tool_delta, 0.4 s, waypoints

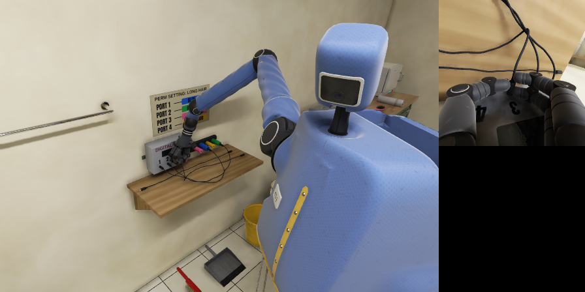R -215 816 1370, -29 94 -21, -58 -34 -74, 4, tips 0 -15 158, 15 12 159, -15 12 160. Base. Camera 1778, 2 45 89, 100 -3 0

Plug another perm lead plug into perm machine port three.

R489499500500500500496t500514492i500489495m500487494 B500500500
